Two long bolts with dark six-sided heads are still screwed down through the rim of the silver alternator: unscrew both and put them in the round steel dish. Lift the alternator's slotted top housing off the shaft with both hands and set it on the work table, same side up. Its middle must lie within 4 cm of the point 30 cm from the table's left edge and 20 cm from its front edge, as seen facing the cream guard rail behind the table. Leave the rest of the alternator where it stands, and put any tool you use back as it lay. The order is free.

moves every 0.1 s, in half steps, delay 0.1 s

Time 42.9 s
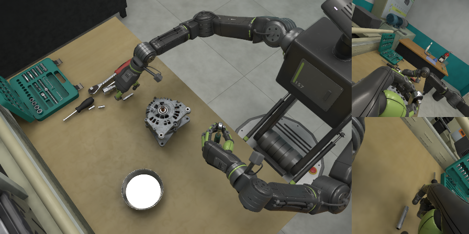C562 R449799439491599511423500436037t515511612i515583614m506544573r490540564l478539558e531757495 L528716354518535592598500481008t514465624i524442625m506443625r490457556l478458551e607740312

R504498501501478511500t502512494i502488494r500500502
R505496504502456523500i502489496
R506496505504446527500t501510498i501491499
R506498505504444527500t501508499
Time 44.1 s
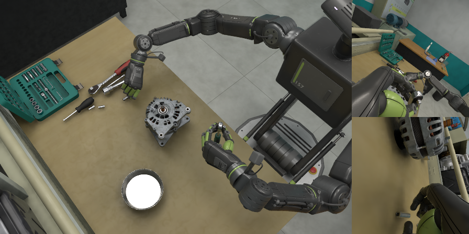C562 R450799439446580475529491405011t517527606i518564608m506543574r490540566l479539559e535761499 L528716354518535592598500481008t514465624i524442625m506443625r490457556l478458551e607740312

R506504502504442527500t500503500i500498499m500500498r500500498l500500499
R507504501505446525500t500501501i500502501m500500501r500500501l500500501
R506500499503466515500
hold
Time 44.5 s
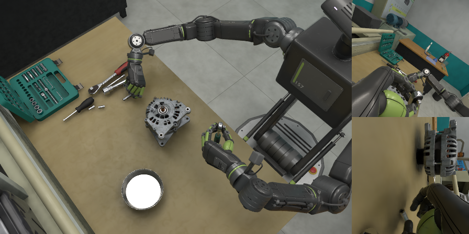C562 R450800438445571457562500421009t518529606i518564607m506543574r490540566l479539559e531762492 L528716354518535592598500481008t514465624i524442625m506443625r490457556l478458551e607740312

R504498501502498501500
hold
hold
R502500501
R500502500
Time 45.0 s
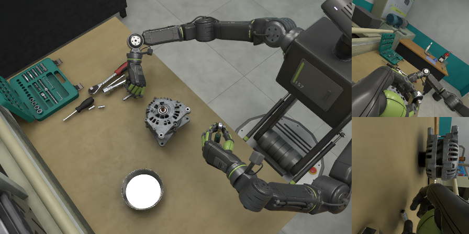C562 R451800439445571457562500422010t518529607i518565608m506543574r490540566l479539559e531762492 L528716354518535592598500481008t514465624i524442625m506443625r490457556l478458551e607741312

R501504498
R503506500
R504506501
R503506500
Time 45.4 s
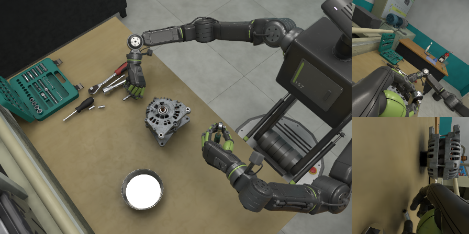C562 R450802439445572457562500422010t518529607i518565608m506543574r490540566l479539559e531763492 L528716354518535592598500481008t514465624i524442625m506443625r490457556l478458551e607741312

R503504497
R504504498
R503506500 Lt503480493
R503506500
